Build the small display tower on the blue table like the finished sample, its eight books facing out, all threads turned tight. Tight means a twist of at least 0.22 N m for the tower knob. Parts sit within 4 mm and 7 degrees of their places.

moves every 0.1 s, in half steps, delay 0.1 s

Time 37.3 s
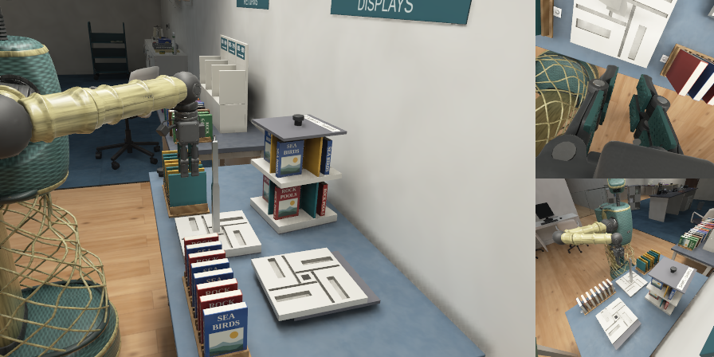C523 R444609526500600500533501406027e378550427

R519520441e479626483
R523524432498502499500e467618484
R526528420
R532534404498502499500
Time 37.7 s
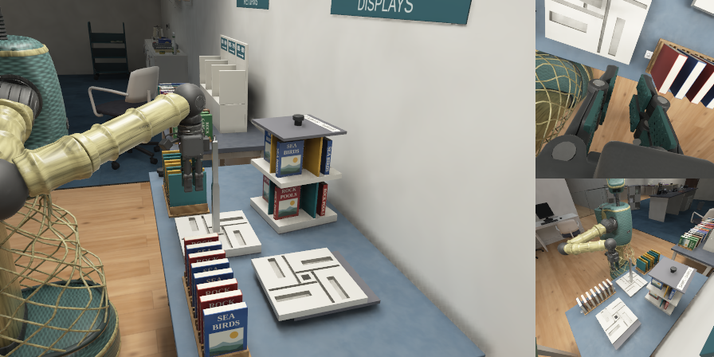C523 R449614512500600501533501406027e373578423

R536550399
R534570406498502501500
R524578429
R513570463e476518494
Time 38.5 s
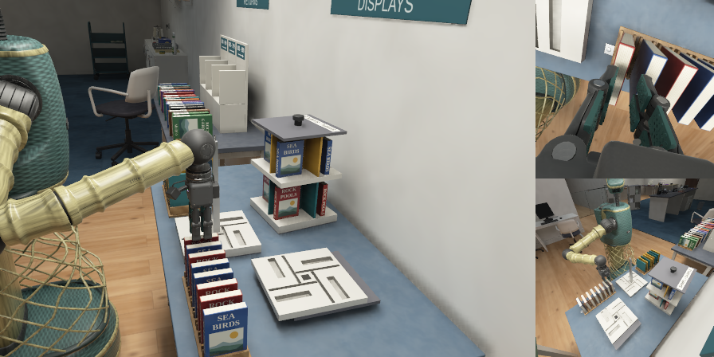C523 R457635488499600500532501405027e360600421

hold
hold
hold
hold
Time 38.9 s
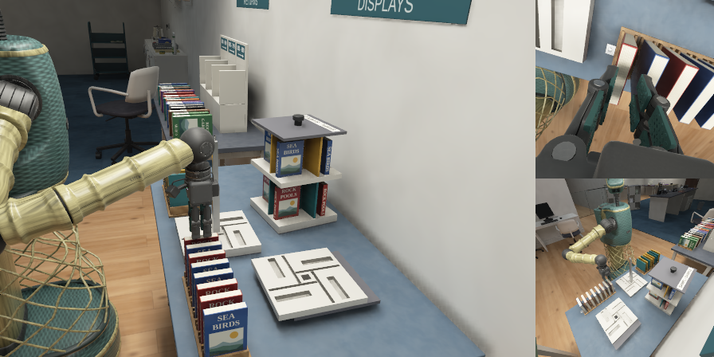C523 R457635489500600500532500405027e361599421

hold
R502504499
hold
hold
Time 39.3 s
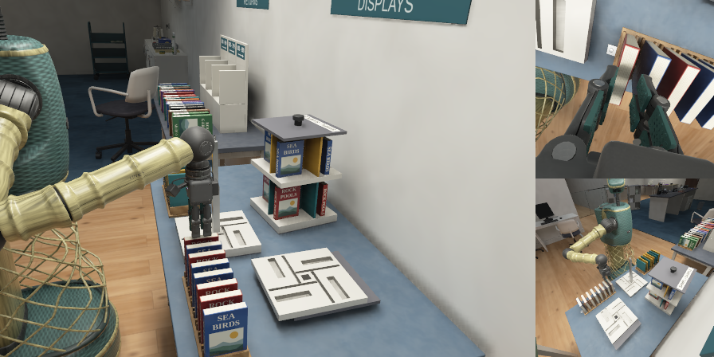C523 R456635490500600500532500405027e360600421

hold
R502518501500502500500e501482496
R503534510498502501500e504464493
R499540511498502501500e503472495
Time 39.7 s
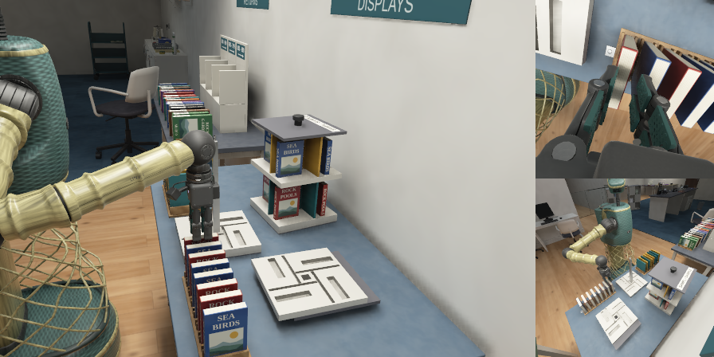C523 R457638490500600500531500405027e360599421

R498542507e498494499
R501544502500500500472e496508501
Re496510501
hold
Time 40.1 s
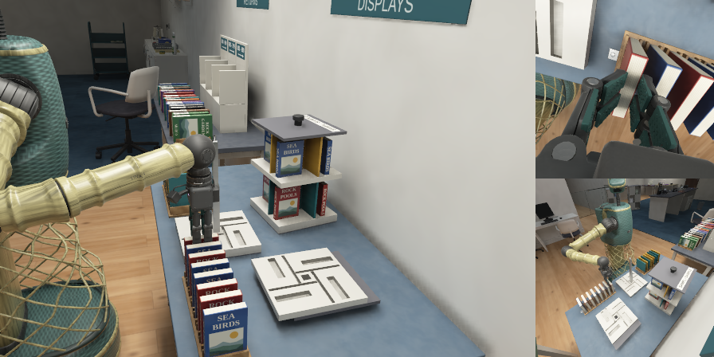C523 R457640492499600500531500405028e361595420

hold
hold
R501528498
hold
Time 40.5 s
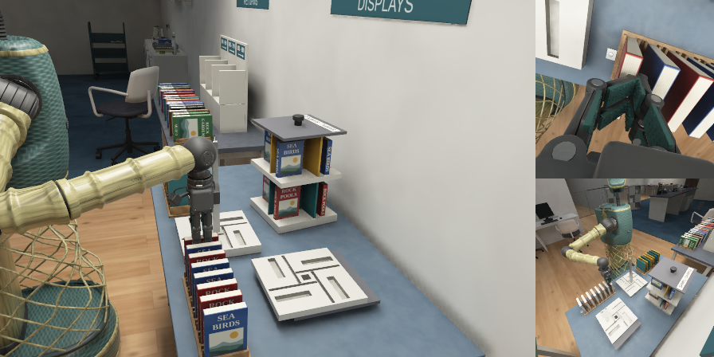C523 R457641491499600499531500405015e361595420

hold
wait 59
R500522500
R500504500
R500478500e501484498
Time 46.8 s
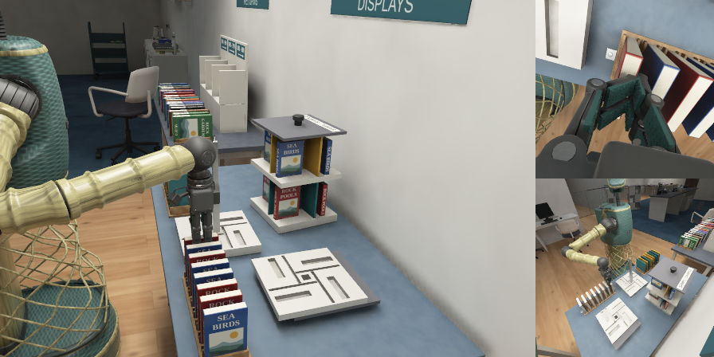C523 R457641491500600499531499405015e361595420

R500436500500500500500e508470498
R500402506498496501500e516464500
R508404523500480500500e531458506
R519426540500462500500
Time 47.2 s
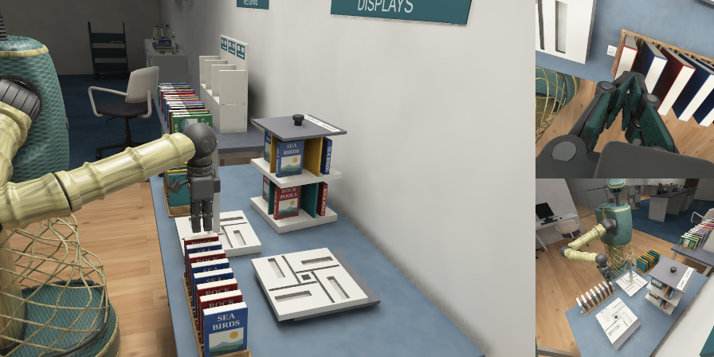C523 R457630490499600500531500405004e362590420

R532458557500438500500
R542490571500420500500
R548504578502414499500
R548508578504412499500
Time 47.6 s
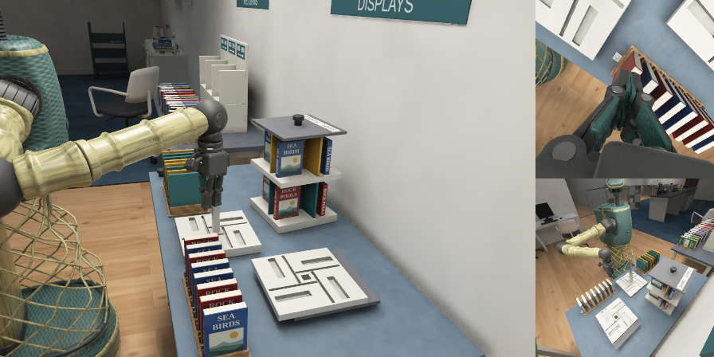C523 R464620501499600500569501427000e374572423

R548508576504410499500
R547508574502410499500
R549510574502410499500
R551510571504410501500
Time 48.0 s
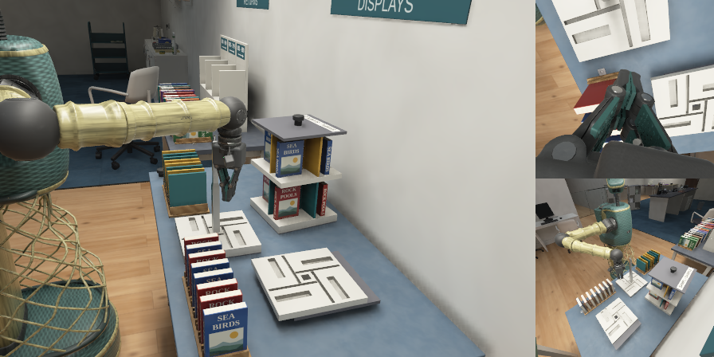C523 R475621517497600500599503486000e390549435

R546510568502412501500e561458564
R538512564502412501500e559472563
R522514565502410501500e548480555
R503510570502410499500e540484549
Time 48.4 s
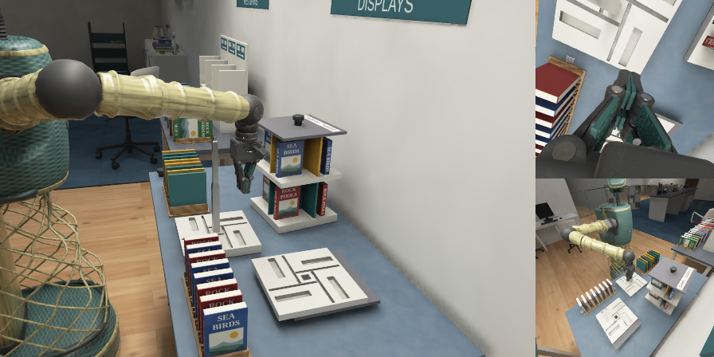C523 R484623533495600499586505551000e405537450

R481506574500410500500e531490539
R464506574500410500500e526490534
R456508572498412501500e523492531
R455508569498414501500e523492531
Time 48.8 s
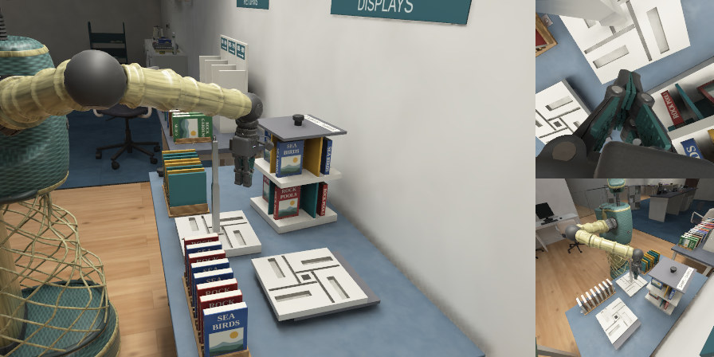C523 R481625549495600496534506594000e412534460

R457512562499424502500e521494530
R462516552500436500500
R476526534500460500500
R489534513500484500500
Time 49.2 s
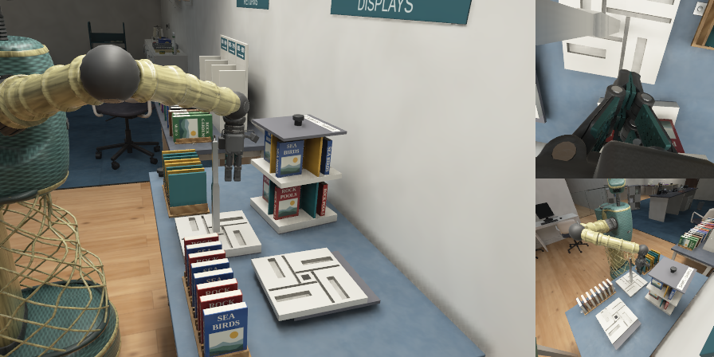C523 R472628562498600492477507597000e417533467

R497526503
hold
hold
R498498501500500500500
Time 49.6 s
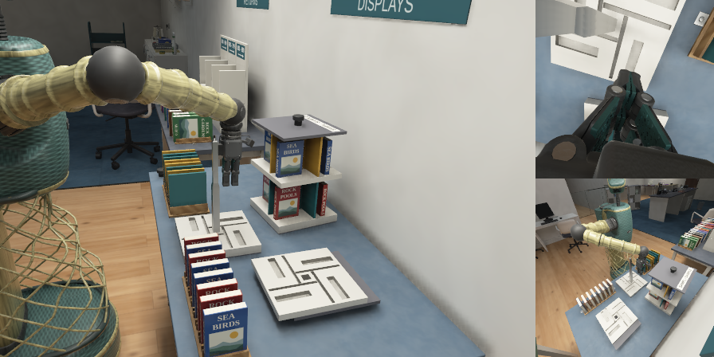C523 R471633564498600492470507595000e419533469

hold
hold
R503484495500508500500
R508472483500522500527
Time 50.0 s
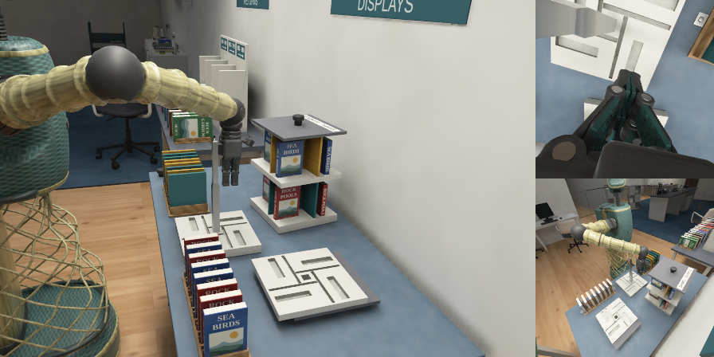C523 R471633564498600492470507595000e419533469

R519478464502546499500e482506472
R528494445502568499500e477516461
R533502431502584499500e474518457
R534500426502590499500e472516458
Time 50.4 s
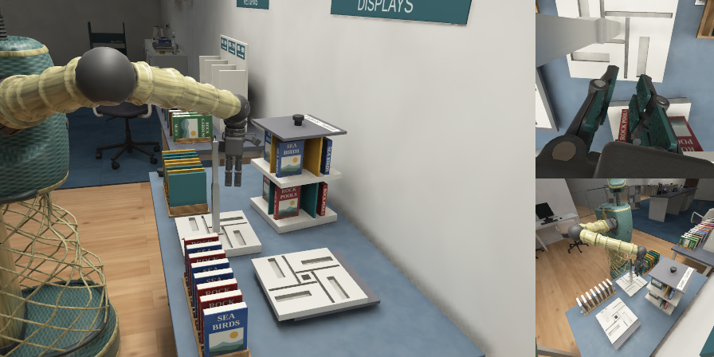C523 R475629556496600494503506600027e415534463

R525498427501590498500e466518453
R511498428501590498500
R496500426501592498500
R484500428499592498500
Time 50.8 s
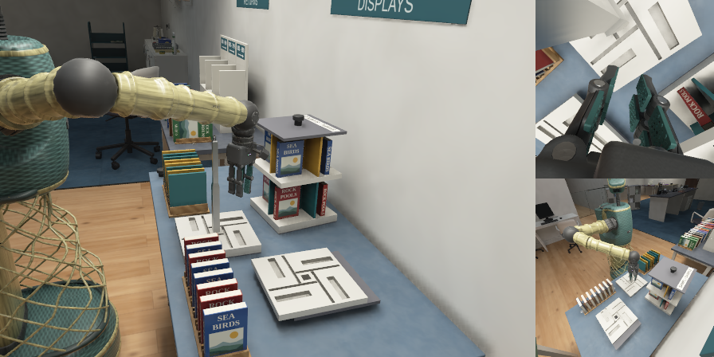C523 R480629540495600499565504576027e407538453

R472500427498592499500e441540435
R464498429498592499500e433558429
R461500428499590498500
R459500428498590499500
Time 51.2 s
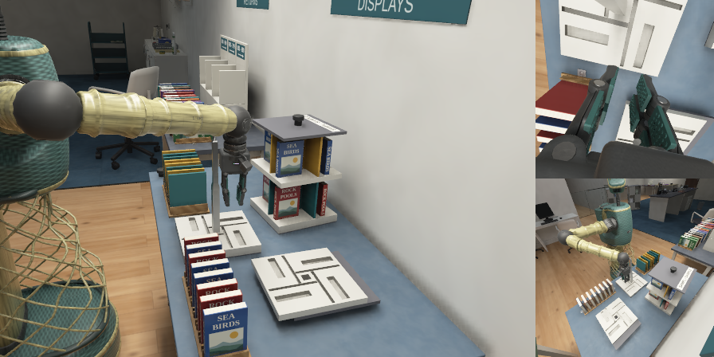C523 R475629524497600501599503515027e394548438

R459500428498592501500
R459500428498592501500
R459500426496592501500
R459500428496590501500
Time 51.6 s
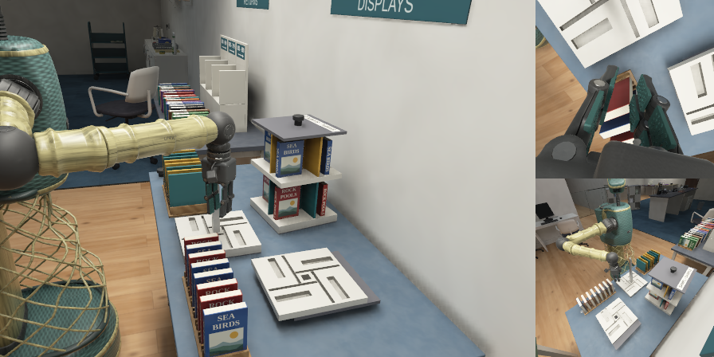C523 R466630508500600502586501449027e377568425

R464502435496582501500
R468506443497572503500
R478518465497546503500
R489530484496522501500
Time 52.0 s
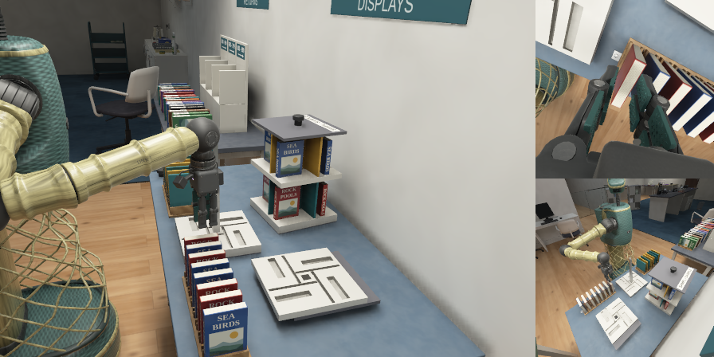C523 R458630493500600500540500408027e364589420

R497520497
hold
R497496505
R497496505500500500500
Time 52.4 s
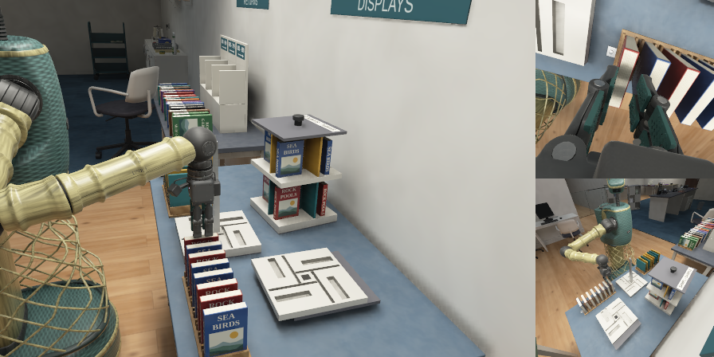C523 R457635490499600499530499405027e362592420

hold
hold
hold
hold
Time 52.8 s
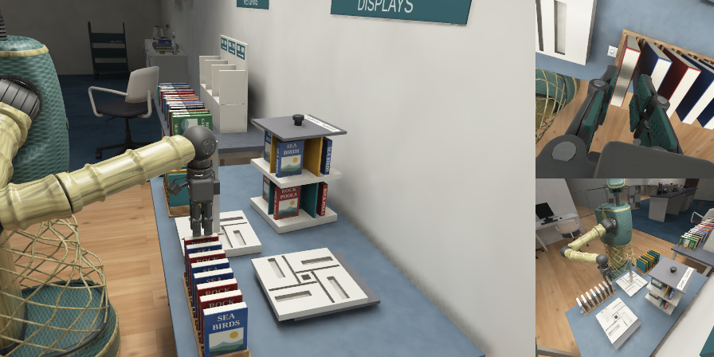C523 R457634491499600499530499405027e362592420

R500520500
R500540500
R500548500
R500542500
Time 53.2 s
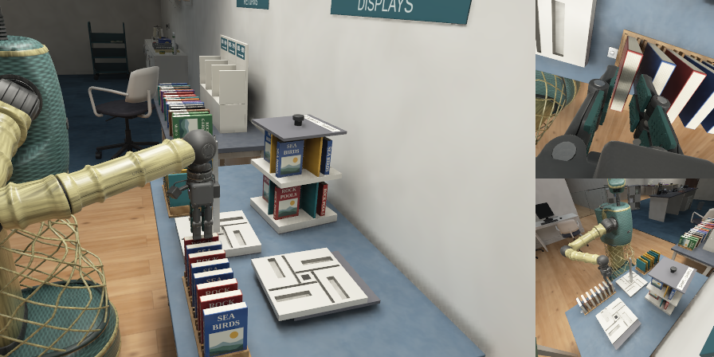C523 R457638491499600499530499405027e361592420

R500522500
R499504502
hold
R497498505500500500473
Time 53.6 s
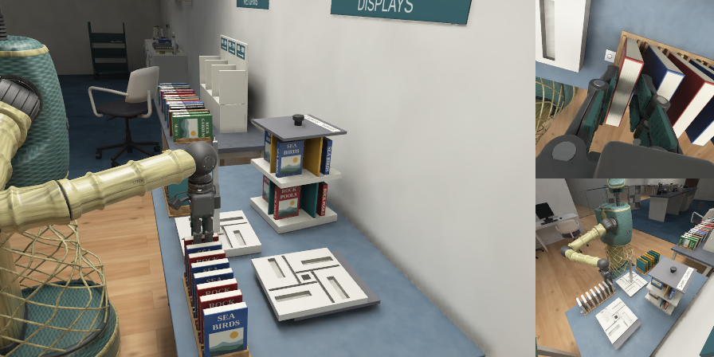C523 R457644491499600499530500405027e361592420

hold
hold
hold
hold
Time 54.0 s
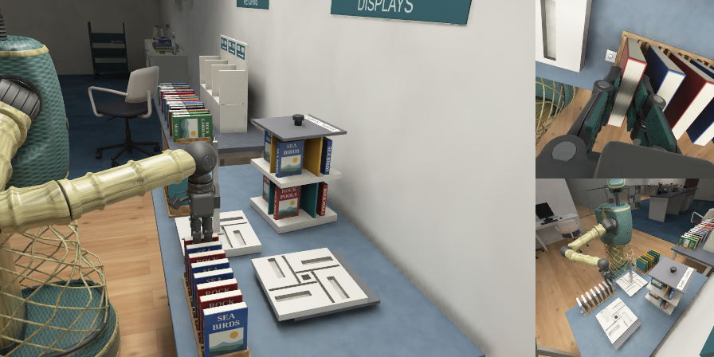C523 R457644491499600499530500405020e361592420

hold
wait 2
R498496501
hold
R499496502
